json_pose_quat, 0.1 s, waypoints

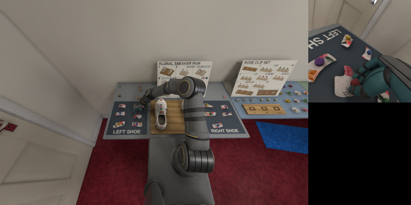R 389 289 823, -23 1 -97, 7 100 0, 14, tips 13 24 105, 20 50 106, 5 51 105. Base. Head 0 56. Camera 11 159 1536, 56 0 -83, 0 -100 0
{"arm": {"position": [0.389, 0.289, 0.823], "rotation": [0.116, -0.035, -0.993, -0.003], "gripper": 0.014, "thumb": [0.013, 0.024, 0.105], "index": [0.020, 0.050, 0.106], "middle": [0.005, 0.051, 0.105]}, "base": [0.000, 0.000, 0.000], "head": [0.000, 0.978]}

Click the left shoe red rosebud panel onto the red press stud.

{"arm": {"position": [0.389, 0.288, 0.823], "rotation": [0.118, -0.029, -0.993, -0.005], "gripper": 0.000, "thumb": [0.014, 0.037, 0.101], "index": [0.019, 0.043, 0.104], "middle": [0.005, 0.049, 0.104]}, "base": [0.001, 0.000, 0.000], "head": [-0.009, 0.973]}
